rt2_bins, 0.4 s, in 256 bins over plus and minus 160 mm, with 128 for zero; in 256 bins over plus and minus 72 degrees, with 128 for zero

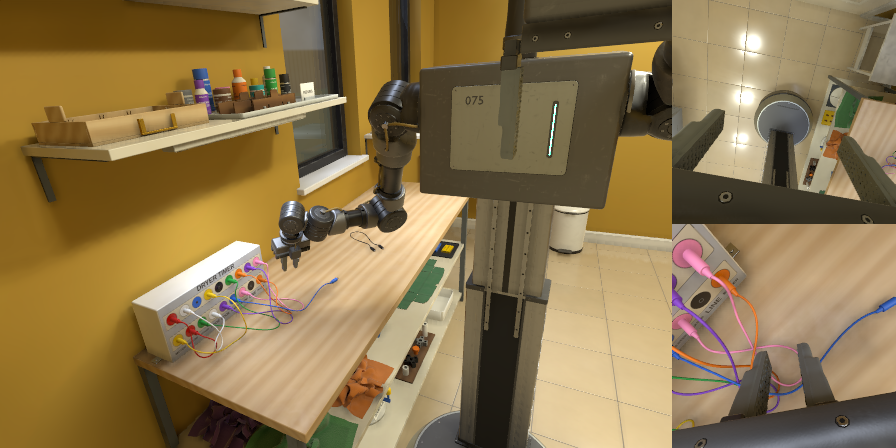R 108 -620 143, -20 -34 -92, -85 52 -1, 27. L 574 128 643, 0 0 -100, 0 -100 0, 110. Base. Camera 942 118 717, -78 -51 -38, -52 85 -8

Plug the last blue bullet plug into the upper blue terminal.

0 56 150 90 137 121 75 193 128 128 128 128 128 128 0 128 128 128
